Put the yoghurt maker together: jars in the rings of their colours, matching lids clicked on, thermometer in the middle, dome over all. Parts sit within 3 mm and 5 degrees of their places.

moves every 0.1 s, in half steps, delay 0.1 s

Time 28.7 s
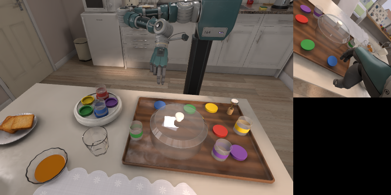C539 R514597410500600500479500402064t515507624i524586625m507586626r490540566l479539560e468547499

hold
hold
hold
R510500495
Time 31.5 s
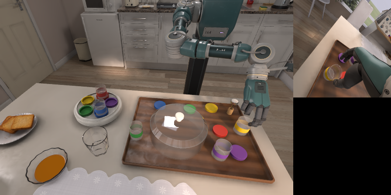C539 R594604351500600500478500402064t515507624i524586625m507586626r490540566l479539560e530562422

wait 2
R500512506
R501526510
R503536510
R502536506t500503500i500497500m500497500
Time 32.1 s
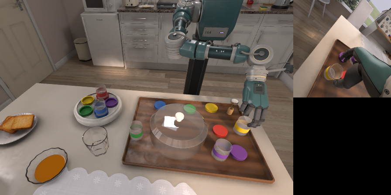C539 R594607352500600500478500402064t515507624i524586625m507586626r490540566l479539560e530563423

R502528504t500509500i500491500m500491500
R502520502t500512500i500488500m500488500
R502510502t500511500i500489500m500489500
Rt500502500i499499500m500499499
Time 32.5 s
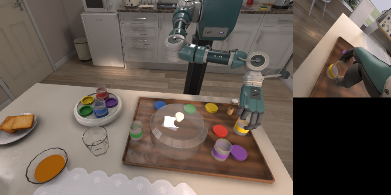C539 R594613353500600500478500402049t515514624i524578625m507578626r490540566l479539560e530567424

Rt501507499i499499499m500498498r500501498l500500498
Rt501511498i499497499m500497498r500500497
Rl501500497
Rt501511498i500494499m500494499r500500497
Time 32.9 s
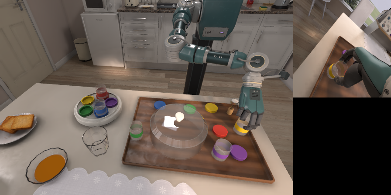C539 R594613353500600500478500402047t515516624i524577625m507578625r490540564l479539558e530567424

Rr500500497l501501497
Ri499494500
Rt500511499r500500497l500500498
Rl500500498
R502498502
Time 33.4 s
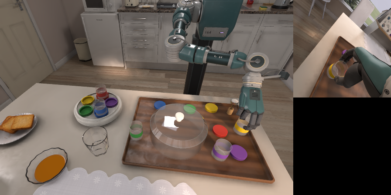C539 R594613353500600500478500402046t515516624i524577625m507577625r490540560l479540554e530567424

R502490502r500501498l500501498
R500476502e496482496
R494452502
R482436507r500501499l500501499
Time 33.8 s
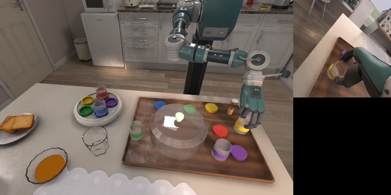C539 R594611353500600500478500402046t515516624i524577626m507577625r490541558l479540552e530566423

R463428512
R443432517
R419440520i500494499r499501499l500501499
R405450525e420476532
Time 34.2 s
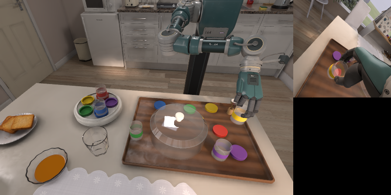C539 R585597355500600500478500402046t515516624i524577626m507577625r490542557l478541552e523560424

R395456528e414476541
R395456528e416478547
R395462530e421486552
R395468530e423486558
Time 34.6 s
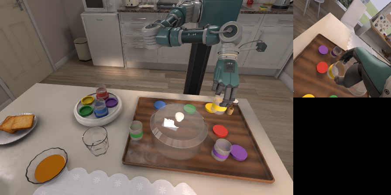C539 R564588360500600500479500402046t515516624i524576625m507577625r490542556l478542551e506555432

R391478530
R389484528502502500500
R389490530
R389494530
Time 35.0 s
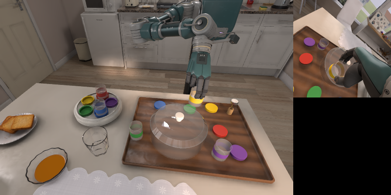C539 R545584365500600500478500402046t515516624i524576625m507577625r490542556l478542551e491553445

R387496530
R387498530e448492581
R389496530e452486583
R389496530
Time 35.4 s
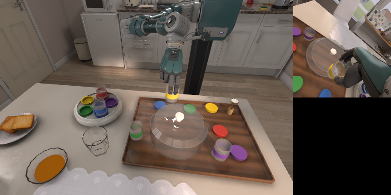C539 R519583372500600500478500402046t515516624i524576625m507577625r490542556l478542551e479553461

R387496530
R387496530
R387496530
R389496530
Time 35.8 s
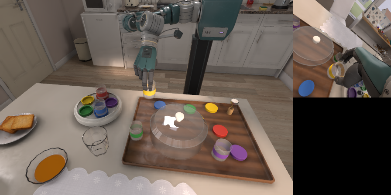C539 R497583378500600500478500402046t515516624i524576625m507577625r490542556l478542551e472550476

R387496530t502512498r500501500
R387496530
R387496530
R390496532
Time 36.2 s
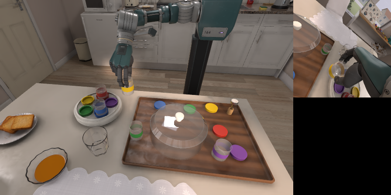C539 R476582383500600500478500402046t515516624i524576625m507577625r490543556l478542551e469549487

R390496532
R388494532
R387494530
R389496530e498494496
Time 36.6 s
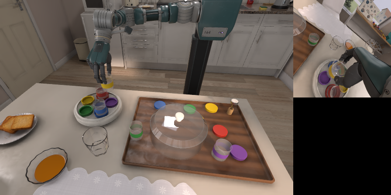C539 R451581389500600499478499402046t516516624i524577625m507577625r490543556l478542551e468548493

R395504530e499496490
R403512527e501500486
R423536522502500502500
R443556517
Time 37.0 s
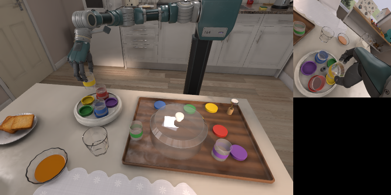C539 R432583394500600499478499402046t516516624i524577625m507577625r490543556l478542551e469547492

R467574512
R482574509t500511499m499495500
R494558506
R498536504
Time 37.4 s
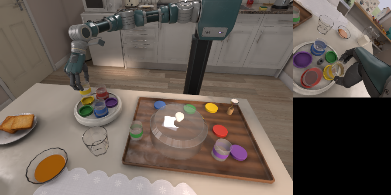C539 R423597397500600500478500402046t515516624i524576625m506577625r490543556l478542551e469550490

R500516502
hold
hold
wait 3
R504496502
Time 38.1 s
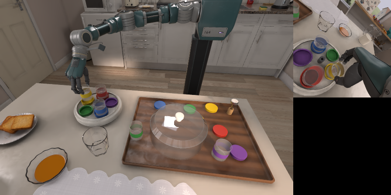C539 R422601397500600500478500402046t515516624i524576625m506577626r490543556l478542551e469551490

hold
R504496502
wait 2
R504502500498500500500
R504506498498500502500
R504514498498500504500
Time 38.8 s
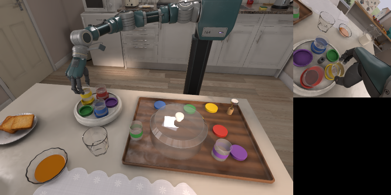C539 R423601396500600500478500402046t515516624i524576625m506577626r490543556l478542551e469551490

R504518500
R504518502
R504514502t499509499i499496499m500496499
R504510500t500503500i500499500m500499500
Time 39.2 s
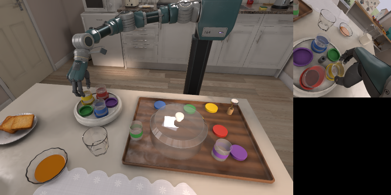C539 R423605396498600499478499402046t515516624i524576625m506577626r490543556l478542551e469552491

R504506502t500499500i500501500m500501500
R504502502t501499500i500501500m500501500
Rt500498500i500502500m500502500
Rt500498500i500503500m500503500
